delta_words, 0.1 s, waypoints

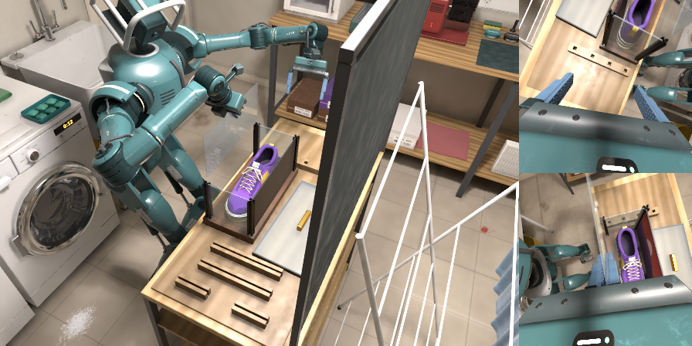R -59 696 991, 26 82 51, 89 0 -45, 4. L 180 778 1236, -15 86 -48, -96 -1 27, 110. Base. Camera 1028, 2 69 73, 100 -2 0

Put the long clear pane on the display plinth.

R down 9 cw 1 close 3 L near 1 tipaway 0 B500500500
